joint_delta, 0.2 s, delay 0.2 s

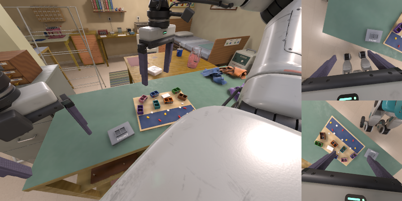R joints -10 121 30 109 -56 95 -148, 359 -360 286, 0 0 -100, 0 100 0, 128. L joints 108 17 -84 102 -71 97 -93, 372 16 225, 0 0 -100, 0 -100 0, 128. Torso joints 322. Base. Head -48 43. Camera 125 -62 496, 49 -54 -68, -75 -67 0

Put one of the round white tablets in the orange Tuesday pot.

R514488488495488508510500 B500500500 E500500
